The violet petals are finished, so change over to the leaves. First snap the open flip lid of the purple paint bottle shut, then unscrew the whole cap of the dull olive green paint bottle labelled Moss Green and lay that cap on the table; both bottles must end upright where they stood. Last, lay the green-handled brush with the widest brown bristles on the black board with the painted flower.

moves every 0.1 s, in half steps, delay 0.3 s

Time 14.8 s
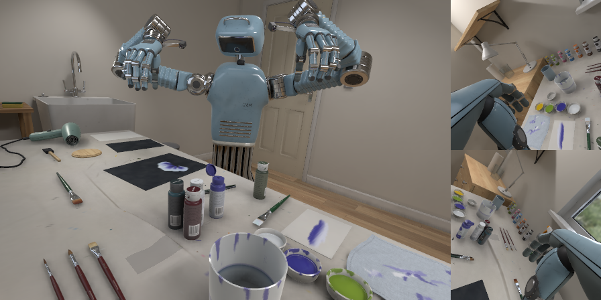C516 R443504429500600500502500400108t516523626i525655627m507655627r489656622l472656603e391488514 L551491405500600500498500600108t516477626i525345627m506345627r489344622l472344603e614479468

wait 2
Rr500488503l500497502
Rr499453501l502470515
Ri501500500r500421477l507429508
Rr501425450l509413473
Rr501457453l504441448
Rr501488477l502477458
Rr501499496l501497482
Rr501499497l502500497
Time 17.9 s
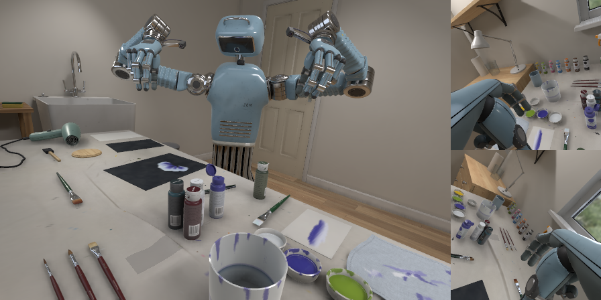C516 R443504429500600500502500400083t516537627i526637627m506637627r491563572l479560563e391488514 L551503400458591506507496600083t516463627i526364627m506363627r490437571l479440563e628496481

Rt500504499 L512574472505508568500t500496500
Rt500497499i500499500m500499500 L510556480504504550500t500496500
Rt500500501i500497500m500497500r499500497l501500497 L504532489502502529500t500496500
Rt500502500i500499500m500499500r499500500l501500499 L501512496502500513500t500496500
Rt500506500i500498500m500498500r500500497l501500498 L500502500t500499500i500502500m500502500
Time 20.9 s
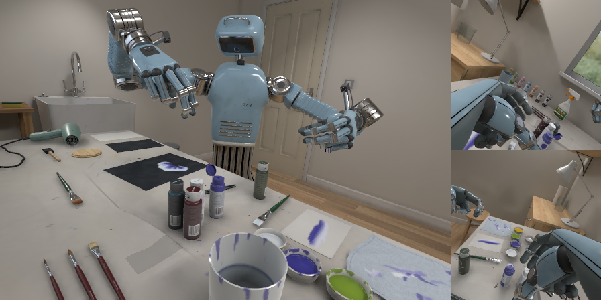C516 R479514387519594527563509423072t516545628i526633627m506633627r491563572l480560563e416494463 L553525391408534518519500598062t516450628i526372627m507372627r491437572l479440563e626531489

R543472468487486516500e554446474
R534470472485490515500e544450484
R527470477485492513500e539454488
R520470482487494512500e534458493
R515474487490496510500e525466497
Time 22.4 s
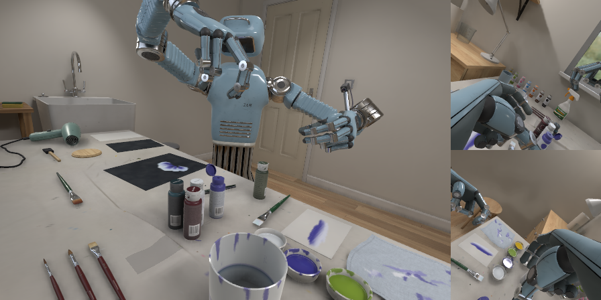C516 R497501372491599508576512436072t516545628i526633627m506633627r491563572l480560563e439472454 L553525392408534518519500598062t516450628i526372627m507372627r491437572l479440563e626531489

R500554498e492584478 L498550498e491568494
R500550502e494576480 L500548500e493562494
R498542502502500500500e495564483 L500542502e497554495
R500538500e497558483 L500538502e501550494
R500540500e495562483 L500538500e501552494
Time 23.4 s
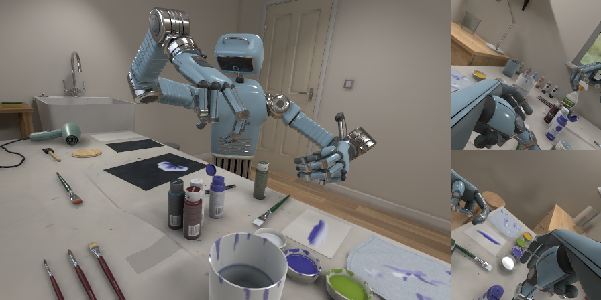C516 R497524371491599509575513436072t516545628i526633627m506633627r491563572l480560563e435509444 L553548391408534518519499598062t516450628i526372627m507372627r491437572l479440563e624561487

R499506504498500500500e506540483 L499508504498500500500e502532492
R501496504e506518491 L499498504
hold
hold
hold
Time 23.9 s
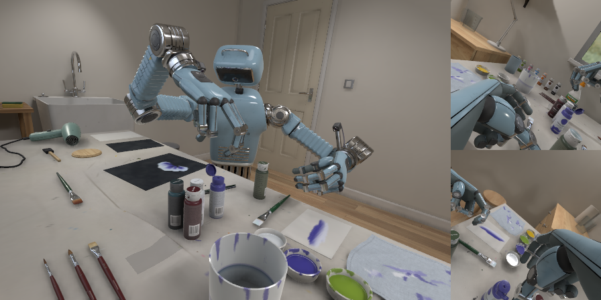C516 R497529372491599508576512436072t516545628i526633627m506633627r491563572l480560563e436522439 L553553391408534518519500598062t516450628i526372627m507372627r491437572l479440563e624570485

R500506500
R500520502
R500538502500500502500
R498552500
R498556500
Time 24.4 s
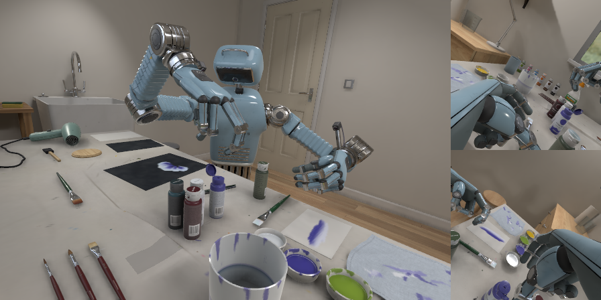C516 R497530372491599508576512436072t516545628i526633627m506633627r491563572l480560563e435523440 L553553392408534518519500598062t516450628i526372627m507372627r491437572l479440563e624570485

R498552502
R500542502
R500534500500502500500
R500530500
R500516502
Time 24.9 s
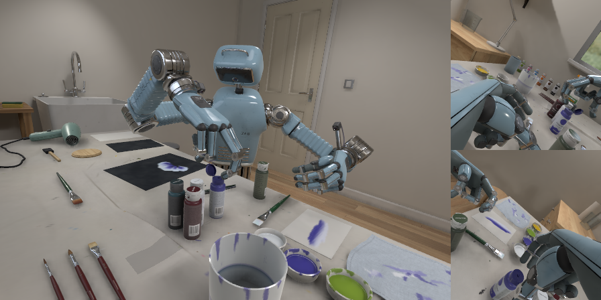C516 R497544372490599508576512436072t516545628i526633627m506633627r491563572l480560563e432531441 L553553391408534518519500598062t516450628i526372627m507372627r491437572l479440563e624570485

R500504502
hold
hold
R503498496504500503500t500506500i500494500m500494500
R507496495505500505500t500512500i500488500m500488500
R509496494507500507500t500512500i500488500m500488500
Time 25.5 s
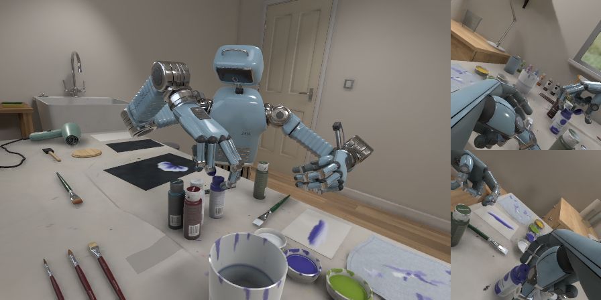C516 R497548372490599508575513435072t516545628i526633627m506633627r491563572l480560563e431534442 L553553391408534518519500598062t516450628i526372627m507372627r491437572l479440563e624570485

R507498493508500510500t500512499i500488500m500488500
R507498493508500510500t500502500i500498500m500498500
R507498495506500509500t500510499i499493499m500494499r499500497l500500497
R507498495508500512500t501517498i499488499m500489498r500499496l501500496
R509496494510500512500t501520498i499487499m500487498
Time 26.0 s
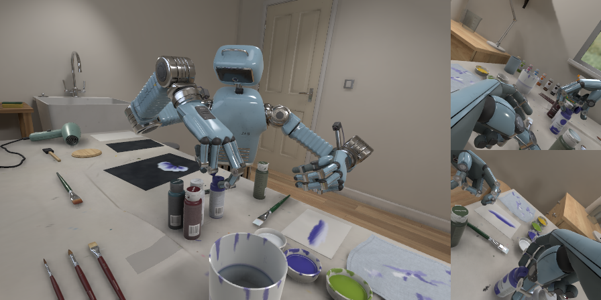C516 R498547371484598514574521436043t516559627i526618627m506618627r491563572l480560563e438529438 L553553391408534518519500598062t516450628i526372627m507372627r491437572l479440563e624570485

R510496492513500515500t501515497i499491499m500490498r500500496l501500496
R510498492516500520500i499491499m500491499r499500496
R512498490518500522500t500505499i500494500m500493500r499500496l501500497
R512498490518500522500t500502499i500495500m500495500r499500496l501500497
R509498494516500522500t500501500i500497500m500497500r500500496l500500497
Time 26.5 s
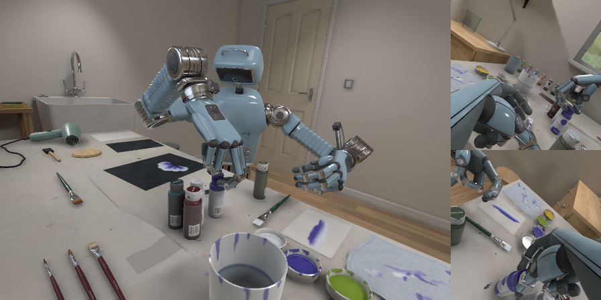C516 R500547369472593525570537440022t517571626i525610627m506611626r491562566l480561558e451521434 L553553391408534518519500598062t516450628i526372627m507372627r491437572l479440563e624570485

R507496495513500517500t500501500i500498500l500500497
R510492492501500504500t500501500i500499500m501500500r500501498l500501498
R515488489490500490500t500500499r499502500l501501500
R511494486482500480500t500492500i500508500m500508500r499504507l501500510
R508498489478500475500t500493501m500507500r500501511
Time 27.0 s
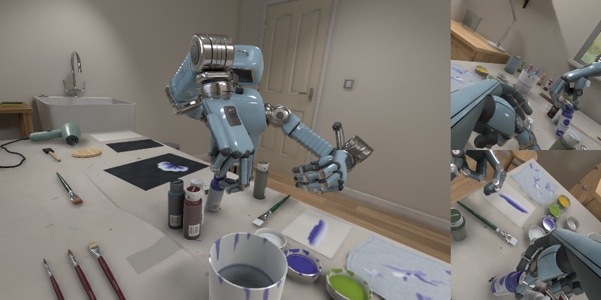C516 R502546368457582538562557447021t516570626i526608627m506608627r491561561l479561553e473509434 L553553391408534518519500598062t516450628i526372627m507372627r491437572l479440563e624570485

R505502495477500473500r500500509
R502504498477500473500l501500502
R500510500482500478500
R498512502487500483500
R499516504492500488500e465524509
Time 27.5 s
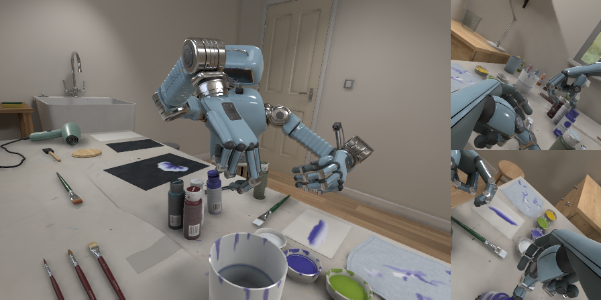C516 R506545364474594521572533439035t516563627i526615627m507615627r491563571l479561563e453522434 L553553391408534518519500598062t516450628i526372627m507372627r491437572l479440563e624570485

R500524502
R500530502499500496500t502502500
R498536502t503503500
L498500498
Rt504503500
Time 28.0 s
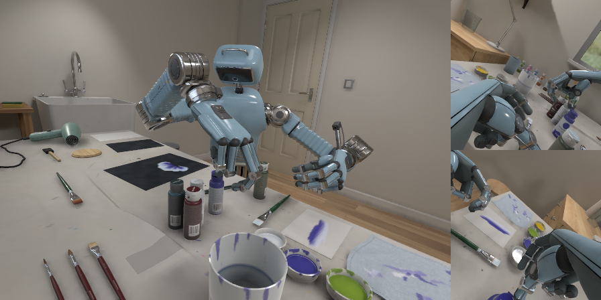C516 R506546364485598511575519436038t514561627i526615627m507615627r491563571l479561563e446526436 L553552392408534518519500598062t516450628i526372627m507372627r491437572l479440563e624570486

R498534500500502498500t505503500
L500500498
R500532500t505499500i500504500m500504500 Lt500496500i500504500m500504500
R500520500t505498501 Li500503500m500503500r500500499l501500498
R500508502t505497501 Li500503500m500503500r499500500l501500500
R500490502t505498501 Lt500495500i500504500m500504500r500500499l501500498
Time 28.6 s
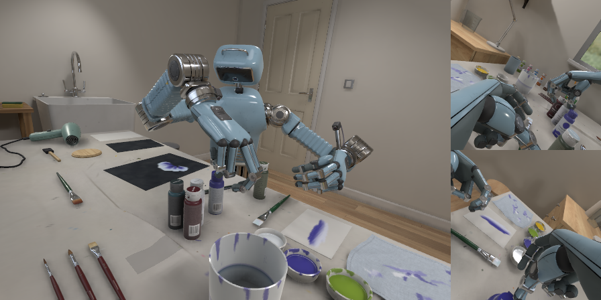C516 R506546364485598511575519436036t514562627i526615627m507615627r491563571l479561563e446526436 L553553392408534518519500598062t516450628i526372627m507372627r491437572l479440563e624570485

R500472502498504498500t503499500 Lt500501500i500501500m500501500r500500501l501500500
R505454507495514497500t499499500 Lt499500500
R509452516494526499500t497500500 L500498502t500501500l500500501
R516472524494542501500t496500500 L500500502m500499500
R521490529491554502500
